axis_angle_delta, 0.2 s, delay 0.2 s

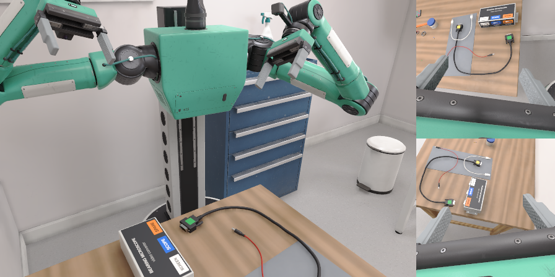R 408 -397 412, 77 12 -63, 38 -87 29, 110. L 486 25 332, 38 -67 -64, -90 -11 -43, 110. Base. Camera 1078 -437 521, -81 38 -43, 43 90 0

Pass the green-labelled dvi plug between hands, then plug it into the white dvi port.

right position: 0.0 0.0 0.0; rotation: -0.63 -0.77 -0.05 0.1
left position: 0.0 0.0 0.0; rotation: -0.48 -0.83 0.29 0.1
base: 0.4 1.3 -5.0
